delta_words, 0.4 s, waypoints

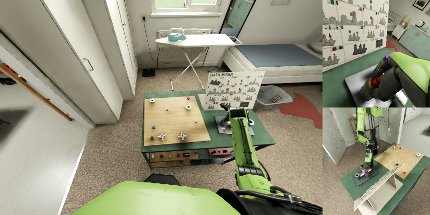R 459 646 389, -6 99 11, 89 0 47, 13, tips 15 28 124, 15 66 125, 7 45 63, -10 43 56. Base. Camera 734, 0 80 60, 100 0 0

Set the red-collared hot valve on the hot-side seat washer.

R right 0 tipaway 0 open 5t489498500i510503500m500499504r500498504 B500500500
